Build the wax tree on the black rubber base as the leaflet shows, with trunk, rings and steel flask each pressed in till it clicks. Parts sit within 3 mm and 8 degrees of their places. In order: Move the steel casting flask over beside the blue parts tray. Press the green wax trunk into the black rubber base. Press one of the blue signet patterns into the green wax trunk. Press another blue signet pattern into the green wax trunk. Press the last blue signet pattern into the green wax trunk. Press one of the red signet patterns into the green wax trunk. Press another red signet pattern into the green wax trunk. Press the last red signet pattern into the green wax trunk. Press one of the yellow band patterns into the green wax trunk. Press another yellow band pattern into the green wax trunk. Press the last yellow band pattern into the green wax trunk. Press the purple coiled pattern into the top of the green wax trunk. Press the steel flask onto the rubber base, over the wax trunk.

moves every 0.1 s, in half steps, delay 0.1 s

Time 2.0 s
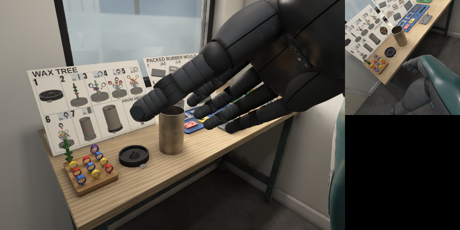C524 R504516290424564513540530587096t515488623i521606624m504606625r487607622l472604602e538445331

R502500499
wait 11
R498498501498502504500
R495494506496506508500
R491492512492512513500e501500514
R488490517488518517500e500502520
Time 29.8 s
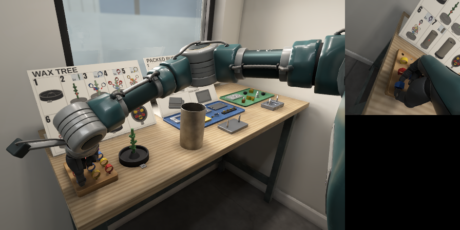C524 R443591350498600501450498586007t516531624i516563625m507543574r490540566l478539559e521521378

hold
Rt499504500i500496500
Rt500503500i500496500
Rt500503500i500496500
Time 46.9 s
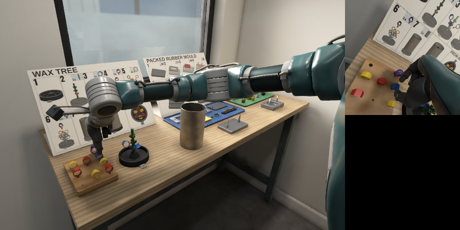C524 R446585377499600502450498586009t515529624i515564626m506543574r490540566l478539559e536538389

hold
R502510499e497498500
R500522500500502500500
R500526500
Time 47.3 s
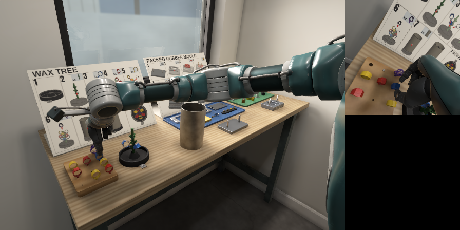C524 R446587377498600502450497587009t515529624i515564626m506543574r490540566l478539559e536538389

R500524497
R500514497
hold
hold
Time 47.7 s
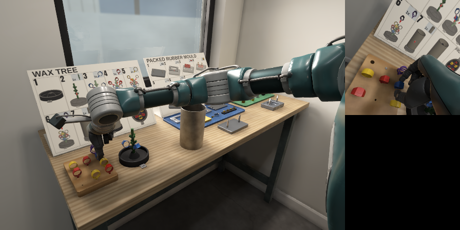C524 R446591377498600502450497587009t515529624i515564626m506543574r490540566l478539559e536540389

R502500496t500501501i500496500
Rt500504501i501494500
Rt500504500i501494500
Rt500506500i501493500
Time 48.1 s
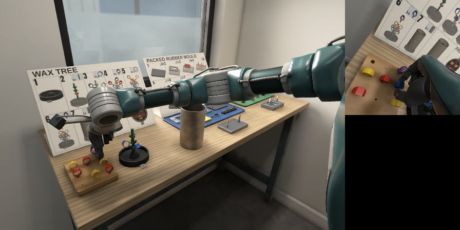C524 R446591377498600502450497587004t515532625i516559626m506543574r490540566l478539559e536540389

Rt500506500i500494500
Ri501493500
Rt501504499i501494498
Rt501509496i502489495m500500498r500501498l501500499
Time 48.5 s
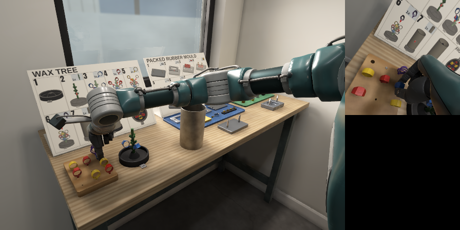C524 R446591377498600502450497587001t515533626i516555626m506543574r490540566l478539559e536540389

Rt502516494i502486494m500500497r500500497l501500497
Rt502518493m500500497
Rt502517495m500500497r500500497l501500497
Rt502512496i502490496m500500497r500500497
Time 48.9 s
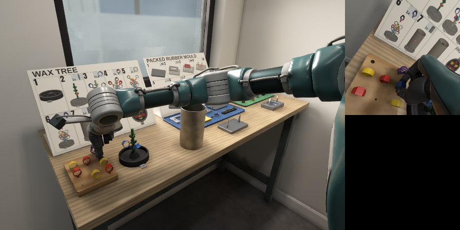C524 R446591377498600502450498587000t515539623i517550624m506543570r490540563l479539556e536540389

Rm500500497l500501498
Rm500500497r500500497l500500498
Rm500500497l500500498
R500494497m500500497r500501497l500501498
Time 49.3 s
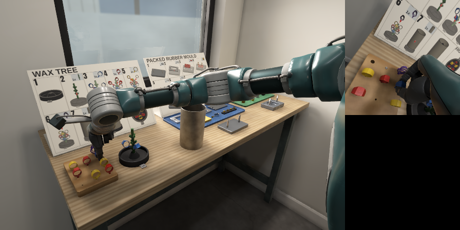C524 R446591377498600502450497587000t515539623i518550624m506543566r490540559l479539554e536540389

R502472499m500500497l500501498
R505452506496500501500
R518452527484500505500i501490496m500501498r500501499l500501499
R533464548473498510500
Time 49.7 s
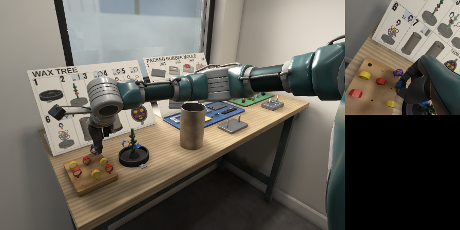C524 R448583379497600497450501587000t515539623i517550624m506544563r490541557l479541552e539537392

R541476559467498512500e578498554
R543484558464498512500m500501500r499501499e581500549
R545490551464498512500
R549496546464498512500
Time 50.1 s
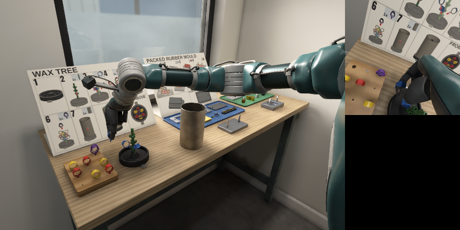C524 R456580391488595473448518584000t515539623i517550624m506545563r490542556l478541551e556538402

R554498539467500512500
R560504533466500511500
R565510527464498512500
R561514522466498511500
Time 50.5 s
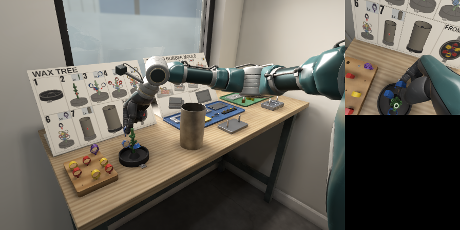C524 R468580397481584450445533577000t515539623i517550624m506545563r490542556l478541551e575541407

R544524505474498509500
R522530486484498505500
R507522482492500503500t503513496i502491497r500501499
hold
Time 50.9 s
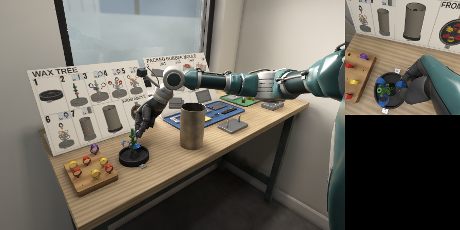C524 R474585397477576439443541571000t515539623i517550625m506545563r490542556l478541551e583545407

R500500497500500500500
hold
hold
R499504496503496500500
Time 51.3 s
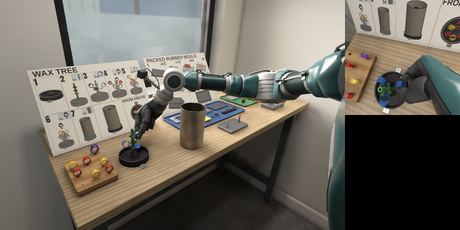C524 R474585397477576439443541571000t516539624i518551625m506545563r490543556l478541551e583545407

R498510494504492502500
R497514490
R496512488
R497506490
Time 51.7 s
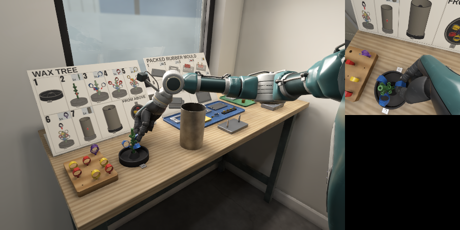C524 R474588395479576439440539570000t516539624i518551625m506545563r490543556l478541551e582546406

hold
hold
hold
R499504496
R498506491e498496501
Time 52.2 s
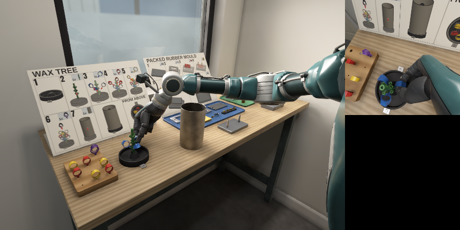C524 R473588395479576439440539570000t516539624i518551625m506545563r490543556l478541551e582546406

R498506491t503513495
hold
hold
R500500497
R502498499
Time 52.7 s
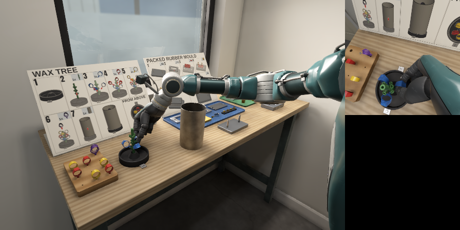C524 R473588395478576439440539570000t516539624i518551625m506545563r490543556l478541551e582545406

hold
hold
Rt502507497i500495498
R499500496t500499500i500499500
Ri500501500
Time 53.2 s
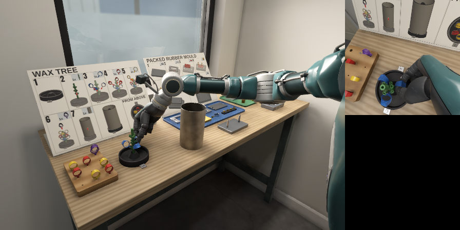C524 R473588395479576439440539570000t516538623i518551625m506545563r490543556l478541551e582545406

Rt500499500i500502500
Rt500499500i500503500
R502500496t500498500i500503500
R503498498t500492500i499512500m500499504r500499504l500499502
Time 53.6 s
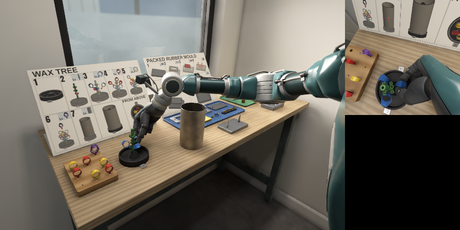C524 R473588394479576439440539570000t516536624i518553625m506545563r490543556l478541551e582545406

R506492501t500493501i498513500m500500506l501498505
R508478514t500496500i498509500m500498505r500498507l500499504
R510462523i499502500m500498505
R503438518504500499500i499499500m500499505r500501503l500500502
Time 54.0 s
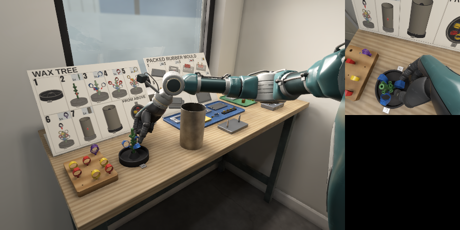C524 R474586397479576439440539570009t515530624i516565625m506544569r490541562l478540555e584544407

R494416502509500498500m500500505r500500502
R484404482512500496500m500500502r500500502
R474404469514502495500m500501501r500499502l500500502
R461414452520502493500i500499500m500501501
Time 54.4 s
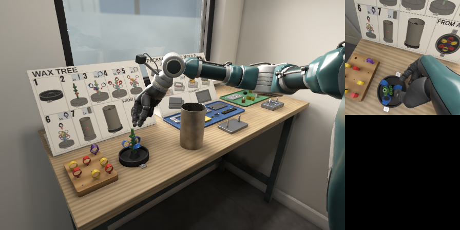C524 R473569397480580444441536573008t516530624i515564625m506543573r490541565l478540557e578537409

R449430438526502491500
R439454425530502490500l501500501e396460481
R433470420534504489500e390460470
R433488417536504488500e385466456
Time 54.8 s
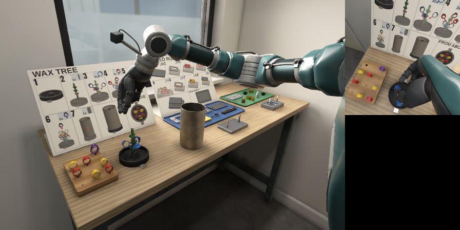C524 R462557385484590460445525579008t516530624i515564625m506544574r490540566l478540559e557529405

R432500416534504489500l500499501e385474443
R433516420534504489500e390480433
R435532423533504490500e399488425
R445554433528502491500e419504428
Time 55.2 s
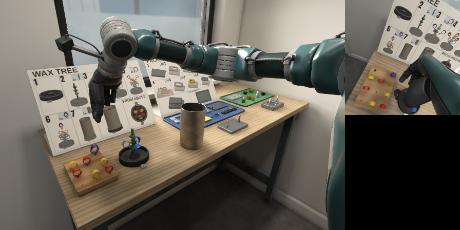C524 R447558369492598484449509585008t516530624i515564625m506544574r490540566l478539560e534524392

R457574445522502493500e439520435
R470590460516502495500e457534445
R477592470512502496500e470538453
R487580480e482536466
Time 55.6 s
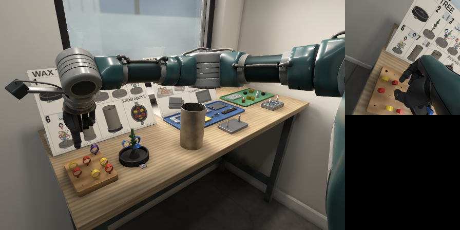C524 R439574360497600499450499587008t516530624i515564625m506544574r490540566l478539560e524530380

R493560488504500499500
R499532496
R500510497
R502500499
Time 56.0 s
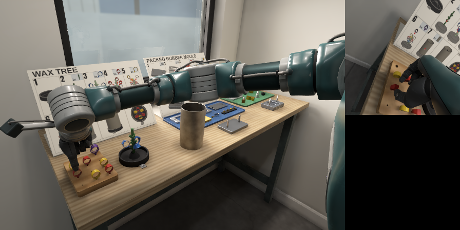C524 R437585358498600502450498587008t516530624i515564625m506544574r490540566l478539560e523533377

hold
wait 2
R500510497
R502520499500498500500
R502526499
